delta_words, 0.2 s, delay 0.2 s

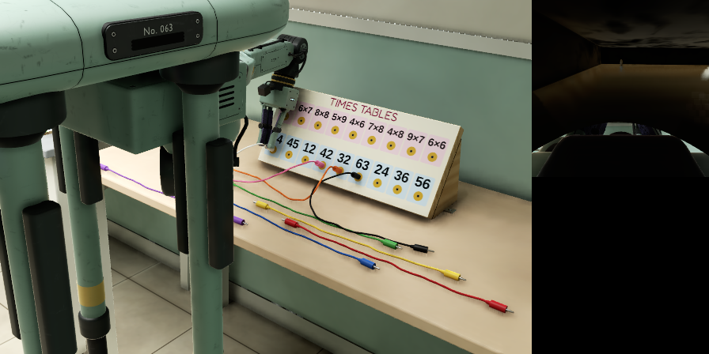R 23 555 1499, -21 94 -27, 78 0 -62, 13. Base. Camera 636, 1 40 92, 100 -3 0

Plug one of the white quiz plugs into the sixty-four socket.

R right 5 down 6 away 6 tipaway 1 close 13 B500500500
